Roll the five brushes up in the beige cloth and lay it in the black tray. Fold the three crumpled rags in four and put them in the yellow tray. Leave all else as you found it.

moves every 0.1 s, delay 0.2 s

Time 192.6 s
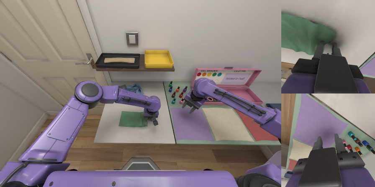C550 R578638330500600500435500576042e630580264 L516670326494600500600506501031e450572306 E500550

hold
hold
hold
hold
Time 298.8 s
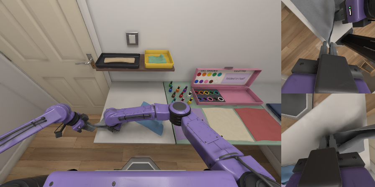C550 R457670308488599505408486536009e546599302 L427648301534594501561478424011e367578229 E500550

R497501501
R498501501500500500504
hold
hold
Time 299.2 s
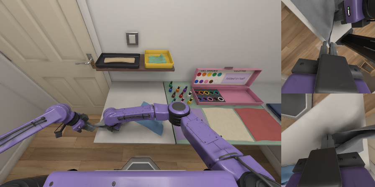C550 R456670308487599505408486536003e545599302 L427648301534594501561478424011e367578229 E500550

hold
R500501500500500500497
R499501501
hold
hold
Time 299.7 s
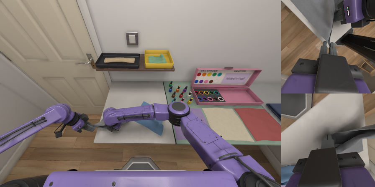C550 R455670309487599505408486536001e545599302 L427648301534594501561478424011e367578229 E500550

R500501500
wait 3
R500498499e502502499
R501494499500501500500e503500500
R504487497499503499500e504496502 L500500500500501501500
R507482496499507498500 L500499500501502503500
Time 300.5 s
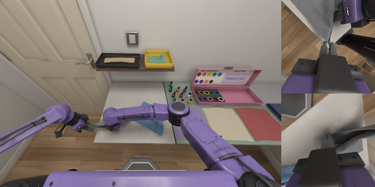C550 R455670309487599505408486536001e544599302 L427648301535594501561478424011e368578229 E500550

R513478493497513496500 L502498499501504505500
R518476491497517495500 L504496499502506506500
R523475490496520494500 L506495498502507507500
R525475489496520494500e513478508 L506494498502507507500
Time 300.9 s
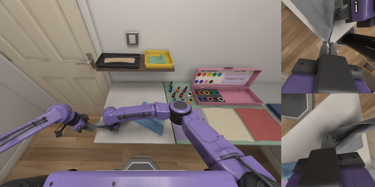C550 R457665307489599505410488543001e546597303 L428648300532595501560480422011e368578230 E500550

R526475490496521494500e514479507 L506494497502507507500
R526476489496521495500e513480506 L506494497502507507500
R524477490497522496500e517477506 L505494497501507507500
R523478491498523498500e517479505 L505493497501508506500
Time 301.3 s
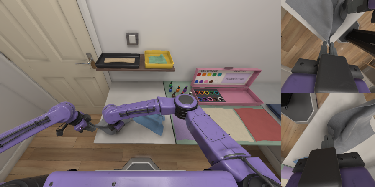C550 R465656304496600502422496563001e550589306 L429646300524597500555487417011e367578233 E500550

R522479492499523499500 L504493497501508506500
R522480493499524499500 L504492497501508505500
R522481492499524499500 L504493496501507505500
R521482492499523500500e518481502 L503493496501507505500
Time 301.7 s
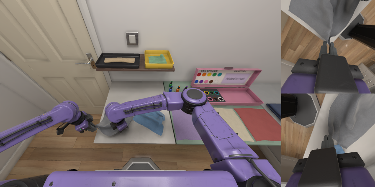C550 R473649301499600501442499581001e557582307 L431644299517599500548492412011e367577236 E500550

R518485494500519500500 L502493496501506505500
R514489495500515500500 L502494497500505504500
L501497498500503502500
L501499499
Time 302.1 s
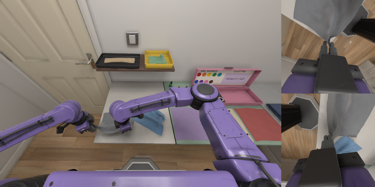C550 R481643298500600500465500594001e563575308 L432642298511599500540496409011e367577238 E500550

hold
hold
hold
hold
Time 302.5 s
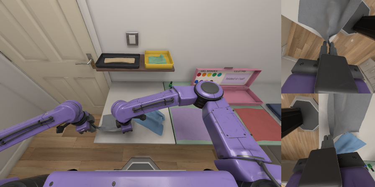C550 R482641298500600500472500596001e565573308 L432641297509600500538497408011e368577239 E500550

R501500500500501500500
R501500501
R501500505500504500500 L500501502500501501500
R502502511500508500500 L500502506500503502500
R504504519500514500500 L500504510500505503500
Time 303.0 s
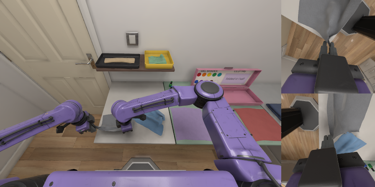C550 R483641298500600500473500596001e565573308 L432641297509600500538497408011e368577239 E500550

R505506526500518500500e505503500 L500506514500506503500
R504508529500520500500 L499508516501507503500
R503509529500521500500 L499509517501508504500
R502510528500521500500 L499510518501508504500
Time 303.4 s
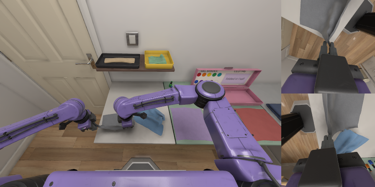C550 R484643305500600500489500599001e566573308 L432643301506600500533498406011e368577244 E500550

R502511528500522500500 L499511519500508504500
R501513528500521500500e496507501 L499512521500508503500
R500514527500521500500e495509501 L499514522500507502500
R499516526500520500500 L498515523501507500500
